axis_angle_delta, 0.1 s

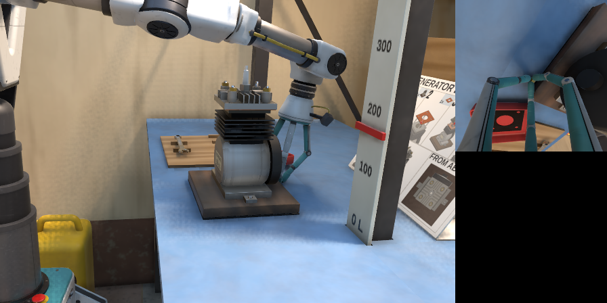R 699 -117 775, -17 -2 -98, -97 -16 17, 5, tips 0 -8 199, 9 4 199, -8 4 199. Camera 443 -1052 1121, 13 95 -29, 99 -12 5

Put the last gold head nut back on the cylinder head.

position: 0.1 0.0 0.1; rotation: 0.21 -0.98 0.03 0.2; gripper: 0.3; thumb: 0.0 0.0 0.0; index: -0.2 -0.1 0.0; middle: 0.2 -0.1 -0.1
